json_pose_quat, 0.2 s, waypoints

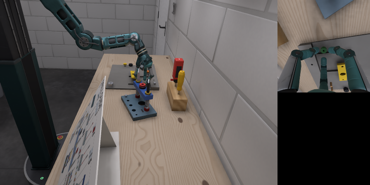R 593 -23 56, 5 2 -100, -75 67 -3, 30, tips 0 -24 152, 20 12 152, -20 12 152. Base. Camera 499 -1008 547, 6 86 -51, 100 -4 4
{"arm": {"position": [0.593, -0.023, 0.056], "rotation": [0.026, -0.409, 0.912, -0.003], "gripper": 0.030, "thumb": [0.000, -0.024, 0.152], "index": [0.020, 0.012, 0.152], "middle": [-0.020, 0.012, 0.152]}, "base": [0.000, 0.000, 0.000]}

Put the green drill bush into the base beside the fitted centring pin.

{"arm": {"position": [0.594, -0.022, 0.040], "rotation": [0.027, -0.409, 0.912, -0.004], "gripper": 0.031, "thumb": [0.000, -0.023, 0.152], "middle": [-0.020, 0.011, 0.152]}}
